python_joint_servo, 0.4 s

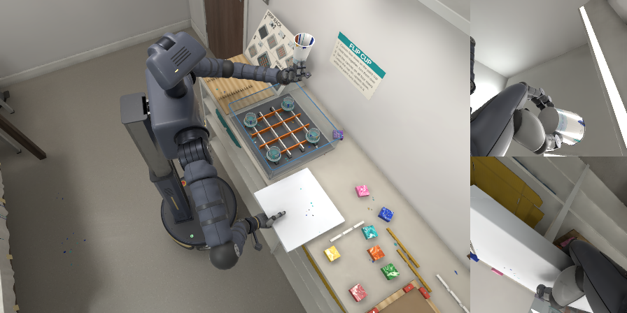R joints 13 76 -84 106 -75 -43 -39, 397 -371 16, 96 22 16, 16 3 -99, 14, tips 15 22 124, 20 50 124, 4 52 124, -13 50 122, -29 54 110. L joints 48 27 -48 86 14 62 -107, 541 73 505, 0 1 100, 18 98 -1, 44, tips 15 -13 124, 24 -72 125, 6 -72 125, -10 -42 56, -22 -42 51. Torso joints 804. Base. Camera 88 -720 1274, 12 48 -87, 97 -24 0
right.servo_j([0.230, 1.327, -1.462, 1.854, -1.306, -0.751, -0.679])
right.gripper.move(0.014)
right.move_thumb(0.015, 0.022, 0.124)
right.move_index(0.020, 0.050, 0.124)
right.move_middle(0.004, 0.052, 0.124)
right.move_ring(-0.013, 0.050, 0.122)
right.move_little(-0.029, 0.054, 0.110)
left.servo_j([0.832, 0.469, -0.832, 1.498, 0.252, 1.085, -1.860])
left.gripper.move(0.044)
left.move_thumb(0.015, -0.013, 0.124)
left.move_index(0.024, -0.072, 0.125)
left.move_middle(0.006, -0.072, 0.125)
left.move_ring(-0.010, -0.042, 0.056)
left.move_little(-0.022, -0.042, 0.051)
torso.move(0.804)
base.move(0.000, 0.000, 0.000)

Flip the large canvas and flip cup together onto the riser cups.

right.servo_j([0.229, 1.332, -1.460, 1.863, -1.299, -0.756, -0.694])
right.gripper.move(0.000)
right.move_thumb(0.019, 0.060, 0.110)
right.move_index(0.019, 0.028, 0.114)
right.move_middle(0.005, 0.039, 0.119)
right.move_ring(-0.013, 0.047, 0.121)
right.move_little(-0.026, 0.048, 0.108)
left.servo_j([0.832, 0.469, -0.832, 1.499, 0.252, 1.084, -1.860])
left.gripper.move(0.030)
left.move_thumb(0.015, -0.023, 0.123)
left.move_index(0.023, -0.068, 0.125)
left.move_middle(0.007, -0.068, 0.124)
left.move_ring(-0.010, -0.042, 0.057)
left.move_little(-0.021, -0.042, 0.051)
